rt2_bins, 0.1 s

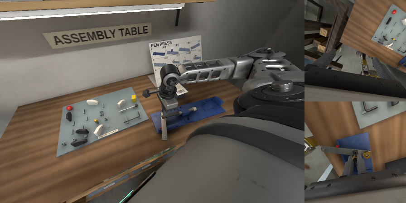R 299 -279 937, 0 0 -100, 94 -34 0, 12. L 437 362 1250, 0 0 -100, 0 -100 0, 110. Base. Head -38 48. Camera 102 -49 1344, 53 -41 -74, -62 -79 0

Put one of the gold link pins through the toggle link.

0 128 128 126 128 128 128 255 128 128 128 128 128 128 0 128 128 128 128 128
